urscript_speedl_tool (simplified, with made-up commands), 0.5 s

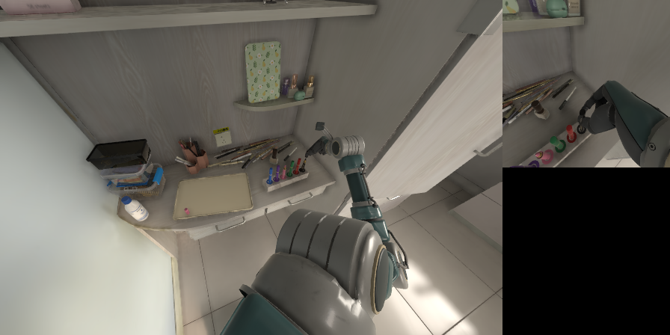R 255 499 551, -45 85 28, 53 -1 85, 2, tips 16 34 124, 16 55 125, 7 45 63, -10 43 57, -22 41 52. Base. Head -53 47. Camera 659, 0 74 68, 100 0 0

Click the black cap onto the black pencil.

speedl(in_tool([-0.013, 0.000, 0.022, 0.00, 0.00, 0.00]), a=5)
rq_move(255)
set_thumb([-0.001, 0.003, -0.002])
set_index([0.000, 0.000, 0.000])
set_middle([0.000, 0.000, -0.002])
set_ring([-0.002, 0.000, -0.002])
set_little([0.000, 0.000, -0.003])
set_base([0.000, 0.000, 0.000])
set_head([0.00, 0.00])
